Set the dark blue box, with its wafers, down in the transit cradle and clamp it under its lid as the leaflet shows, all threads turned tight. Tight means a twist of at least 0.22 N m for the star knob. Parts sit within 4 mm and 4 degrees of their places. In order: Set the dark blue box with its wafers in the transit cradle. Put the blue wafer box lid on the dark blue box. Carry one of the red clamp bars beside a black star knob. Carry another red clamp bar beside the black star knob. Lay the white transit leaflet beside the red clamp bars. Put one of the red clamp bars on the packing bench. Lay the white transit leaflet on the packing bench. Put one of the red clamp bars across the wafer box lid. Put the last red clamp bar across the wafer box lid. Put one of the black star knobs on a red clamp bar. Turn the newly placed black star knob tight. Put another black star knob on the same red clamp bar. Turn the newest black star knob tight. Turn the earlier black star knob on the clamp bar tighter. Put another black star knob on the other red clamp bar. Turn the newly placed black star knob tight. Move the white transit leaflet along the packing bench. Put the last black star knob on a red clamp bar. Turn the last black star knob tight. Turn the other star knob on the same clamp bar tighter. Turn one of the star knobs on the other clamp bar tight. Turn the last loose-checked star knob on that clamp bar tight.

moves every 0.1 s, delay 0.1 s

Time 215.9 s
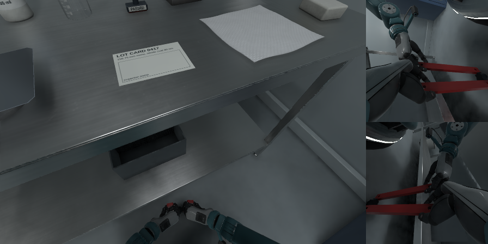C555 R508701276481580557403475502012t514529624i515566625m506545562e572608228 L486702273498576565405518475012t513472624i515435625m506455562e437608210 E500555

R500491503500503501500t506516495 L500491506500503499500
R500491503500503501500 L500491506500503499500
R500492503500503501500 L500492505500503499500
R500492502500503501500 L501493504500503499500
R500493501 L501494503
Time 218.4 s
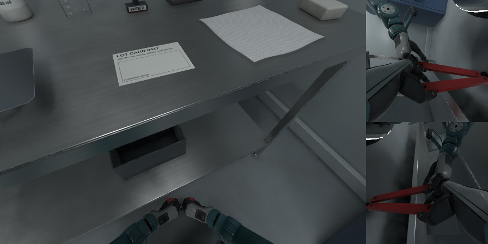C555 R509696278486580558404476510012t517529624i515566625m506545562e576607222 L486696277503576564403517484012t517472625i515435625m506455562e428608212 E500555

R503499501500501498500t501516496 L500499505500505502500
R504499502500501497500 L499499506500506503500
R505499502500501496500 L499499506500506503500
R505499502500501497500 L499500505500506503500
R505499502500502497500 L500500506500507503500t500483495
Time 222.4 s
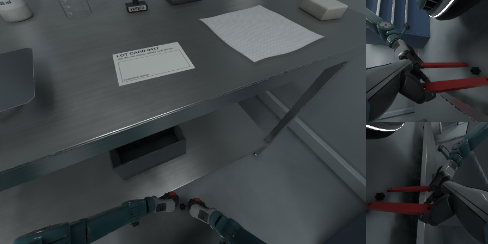C555 R515703278497581558403484516012t515528624i516566625m506545562e571608221 L487704284522577560403509524012t514472624i516435625m506455562e428605239 E500555

R495500501 L504500499
R496500501500500501500 L504499499500499499500t502483495
R498499500500501501500 L503499499
R499499500500501502500 L501500499499499498500
R500500500501501503500t502517495i502484495 L500500500499499497500
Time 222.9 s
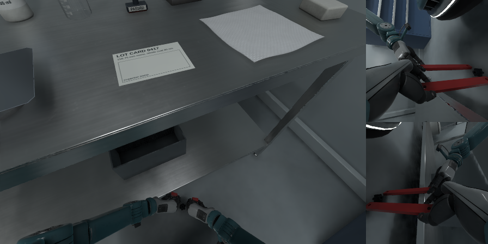C555 R513703279496581558403483517012t514528624i516566625m506545562e570608222 L489704284523577560403511523012t515472624i516435625m506455562e429606239 E500555

R500500500501502503500 L499500500499498497500
L500499500
R500499500500501502500 L500499500500499498500
R501499500500501502500 L500499500500499498500
L500500500
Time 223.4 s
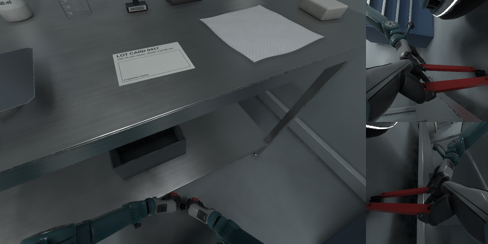C555 R513703279494581559404479519012t515528624i515566625m506545562e569609222 L489704284525576560403515521012t515472624i516435625m506455562e430606239 E500555

L500500500
hold
hold
R500500500501501502500 L500499500500499498500
R500500500501501503500 L500499500499498497500
R500499500501502503500 L500500500499498497500
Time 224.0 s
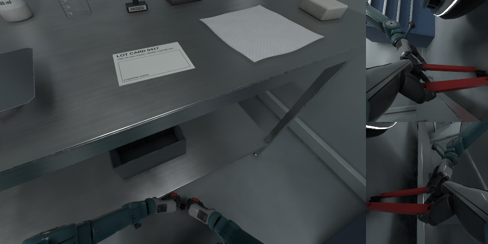C555 R513704279493580559405477520012t515528624i515566625m506545562e568609222 L489704284525576560403516520012t515472624i516435625m506455562e431606238 E500555

R500499500500502503500 L499500500499498497500
R500500500500502503500 L500499500500499497500
R500500500501501503500 L500499500499499497500
R500499499501501503500 L500500500499499497500
R499499500500501503500t504516495 L500500500500499498500
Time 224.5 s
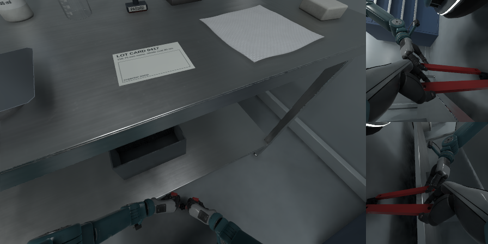C555 R513704279491579560407472522012t514528624i516566625m506545562e567609223 L489704284528576559404522517012t514472624i516435625m506455562e434606239 E500555

R500499500500501502500 L500499500500499499500t504483495
R500498500 L500498499
L500498500
R500497500 L501497500
R500496500 L500496500
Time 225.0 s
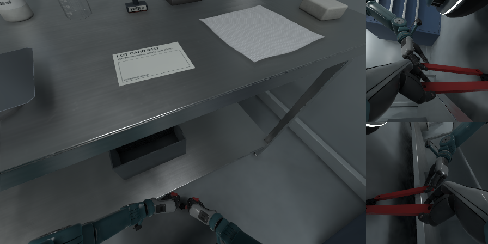C555 R513703279490579560407470523012t514528624i516566625m506545562e567609223 L489703284528575559404523516012t513472624i516435626m506455562e434606238 E500555

R500496499 L500496499
R500496500 L500496499t505483495
R500496500 L500496500
R500496500t505516496i502485495 L499496500
R500497500 L500497499500500499500
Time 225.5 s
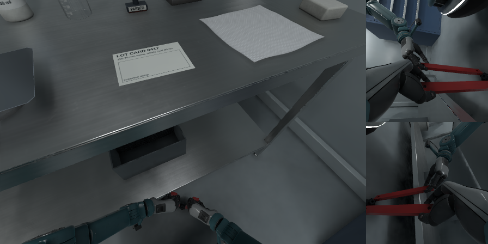C555 R513702279490579560407470523012t514528624i516566625m506545562e569608221 L489702284528575559404523516012t514472624i516435626m506455562e430606237 E500555

R499497500 L500498499
L500498500
L500498500
R500499500
hold
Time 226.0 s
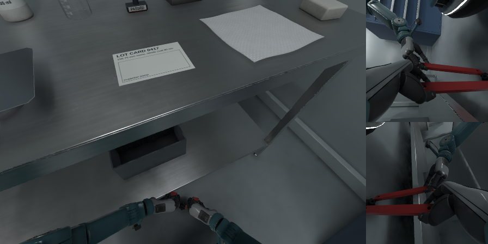C555 R513701279490579560407470523012t514528624i516566625m506545562e570608220 L489701284528575560404523516012t514472624i516435626m506455562e428606237 E500555

hold
hold
Rt505517495 Lt506483495
hold
hold
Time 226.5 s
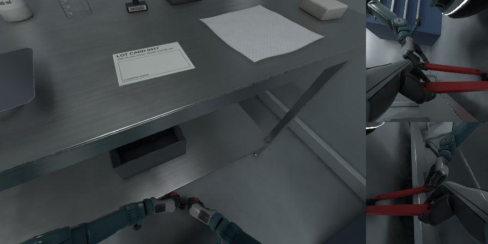C555 R513701279490579560407470523012t515528624i516566625m506545562e570608220 L489701284528575560404523516012t515472624i516435626m506455562e428606237 E500555

hold
hold
hold
hold
hold
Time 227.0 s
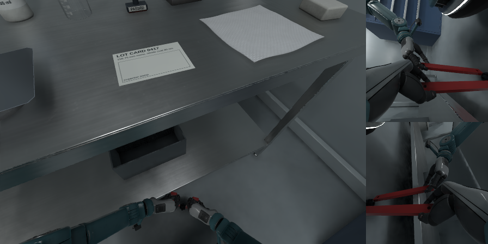C555 R513701279490579560407470523012t515528624i516566625m506545562e570608220 L489701284528575560404523516012t515472624i516435626m506455562e428606237 E500555

hold
Rt506517495
L500500500
R500500500 L500501500
R500502500 L500501500
R500502500 L500502500
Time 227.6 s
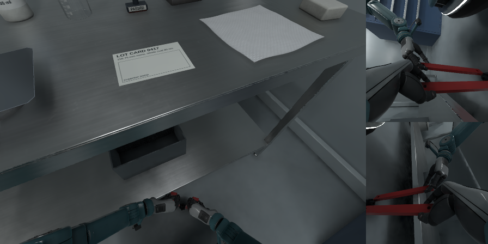C555 R513701279490579560407470523012t515528624i516566625m506545562e570608220 L489701284528575560404523516012t515472624i516435626m506455562e429606237 E500555

R500503499 L501503500
R499503500 L501503500
R499502500500500500500 L500502500500500500500
R500501500500499498500 L500502500500501502500
R500501500500498497500 L500501500501502503500
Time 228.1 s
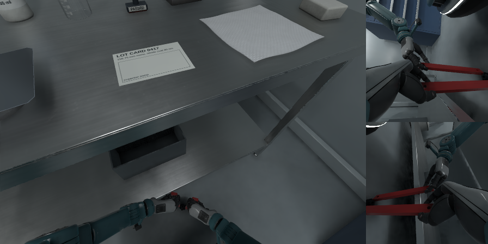C555 R513703279490579560407471523012t515528624i516566625m506545562e567609222 L489703284528575560404523516012t515472624i516435626m506455562e432606238 E500555

R500500500499497496500 L500500500501503504500
R500499500499497496500 L500499499501503504500
R500499500499497496500 L501498500501503504500
R499499500499497496500 L501499500501503504500
R499499501500497496500 L500499500501503504500
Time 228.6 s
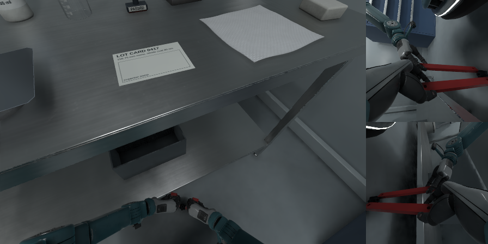C555 R513703279493581559404478519012t518528624i516566625m506545562e569608221 L489703284525576560403516521012t517472624i516435626m506455562e430606238 E500555

R501499500500498496500 L499499500501502504500
R502499499499498497500 L498500500501502504500t501484495
R503500498499498498500t501517496 L497500500501502502500
R504500498500498499500 L496500500500503501500
R503500497501497499500t499516496 L495500499500503500500
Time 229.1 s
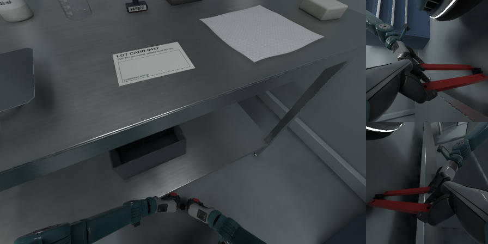C555 R514703279496582558402485515012t519528624i516566625m506545562e571608221 L488703284522577560404509525012t519472624i516435626m506455562e427605239 E500555

R503500497501496500500 L496500499500503500500t499484495i502517494
R503500498500496500500 L496500498500503500500
R502500498500497500500 L497499499500503500500
R500499498
hold
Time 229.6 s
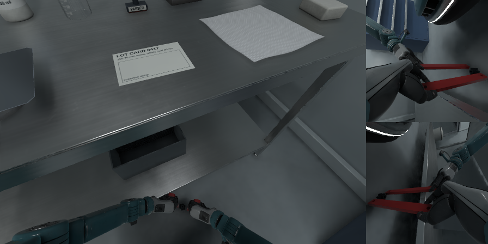C555 R515703277493581558401485509012t518529624i515566625m506545562e574608223 L486703283526577559405508531012t518473624i515435625m506455562e426605241 E500555

Lt499483496
hold
Rt499516495
L500500499500501500500t499482495
R498500500 L501500499500502500500
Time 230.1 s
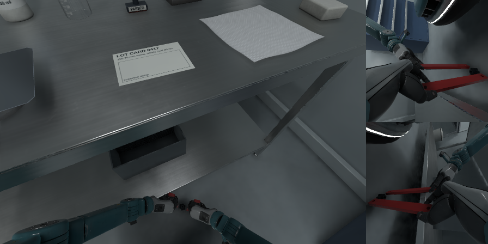C555 R515703277493581558401485509012t518529624i515566625m506545562e574608223 L486703283526577558405508531013t517473625i515436625m506455562e426605241 E500555

R497500500500499500500 L503499499500503500500
R496499500500499499500 L503499499500503500500
R497499500 L503499499501503500500
R497499500 L502499500
R498500500 L502499500500501500500
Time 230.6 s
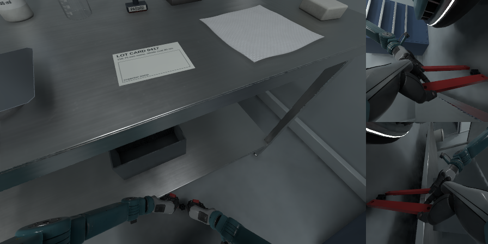C555 R514703277493581558401486508012t517529624i515566625m506545562e573608223 L488703283528577558407508535013t517473625i515436625m506455562e427604242 E500555

R497500500t499516495i502484495 L503499499t499482495
hold
R499499500501501501500 L501500499499500498500
R500499500501501502500 L500500500499499498500
R500499500500501503500 L500499501499499498500
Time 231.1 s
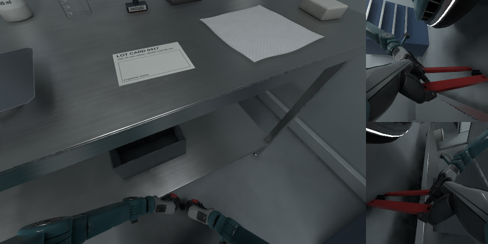C555 R513703277493581559401486508012t516528624i515566625m506545562e572608223 L489703282530577557407509536013t516473625i515436625m506455562e427604242 E500555

R500499500500501503500 L500499500500499498500
R501500499500501502500 L500500500500499497500
R500500500501501502500 L500500499499499497500
R500499500501501502500 L499499500499499498500
hold
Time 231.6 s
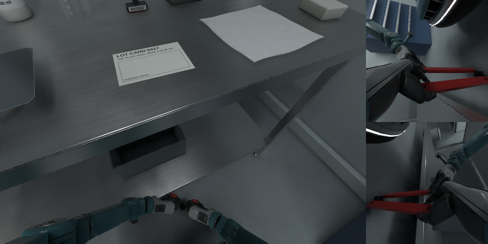C555 R513703277491580559402481510012t516528624i515566625m506545562e571608223 L489703282532576557407514534012t515473625i515435625m506455562e429605242 E500555

R500499500500500501500 L500500500
R500500500
hold
hold
R500499500500500501500 L500499500500500499500
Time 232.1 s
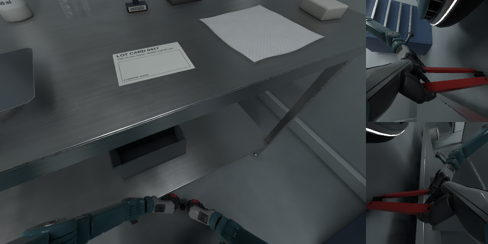C555 R513703277490580559403480510012t515528624i515566625m506545562e571608223 L489703283532576557407514534012t515473625i515435625m506455562e430605242 E500555

R500499500500501502500 L500499500499499498500
R501499500500501503500 L500499500499499497500
R500499500501501503500
R501500500501500502500 L500500500500500497500
R500500499500500502500 L499500500499499497500
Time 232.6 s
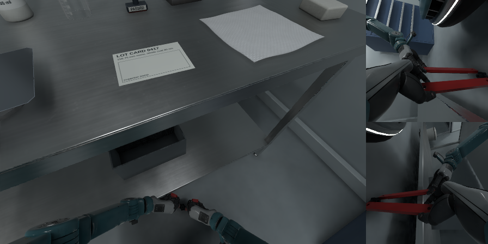C555 R513703277488579560403476511012t514528624i515566625m506545562e571608224 L489703282535575556407518533012t514473625i515435625m506455562e432605242 E500555

R500500500500501503500 L499500500499499498500
L500499500499500498500
R500499500
hold
hold
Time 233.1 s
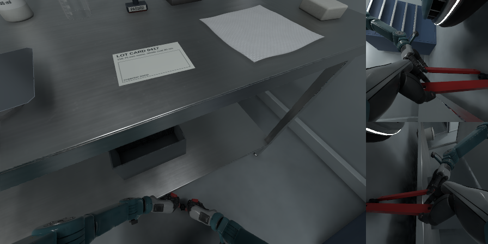C555 R513703277486579560404474512012t514528624i515566625m506545562e570608224 L489703283536575555408521532012t513473624i515435625m506455562e434605243 E500555

hold
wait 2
R500498500501500501500e503499503 L500499500
R500497500 L500497500t504483495
R500496500 L500496500
R500495500 L499495499
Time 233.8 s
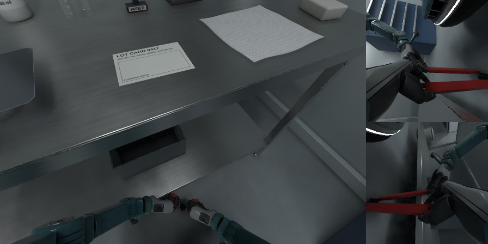C555 R513703277486578561404474512012t514528624i515566625m506545562e571608225 L489702283536575555408521532012t513473624i515435625m506455562e433605243 E500555

R500495500t504517495 L500495499
R500496500 L500496500
hold
hold
hold
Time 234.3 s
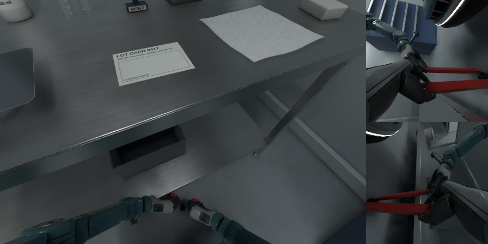C555 R513701277486578561404474512012t514528624i515566625m506545562e573608223 L489701283536575555408521532013t514473624i515435625m506455562e429605242 E500555

hold
hold
hold
R500497500 L500498500
R500495500 L500496500
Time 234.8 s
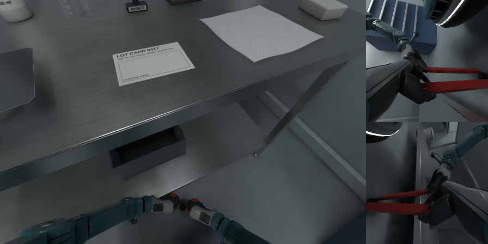C555 R513701277486578561404474512012t514528624i515566625m506545562e573608223 L489701283536575555408521532013t514473624i515435625m506455562e428605242 E500555

R500494499 L500494499
R500494499 L500494499
R500495500 L499494500
R500496500 L500495500t505482495i503516495
R500497500 L500497500
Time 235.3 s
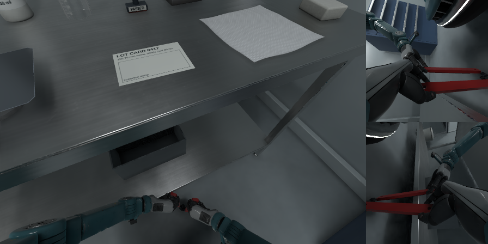C555 R513698277486578561404474512012t514528624i515566625m506545562e575607222 L489698283536575555408521532013t514473624i515435625m506455562e424604241 E500555

hold
hold
hold
hold
hold
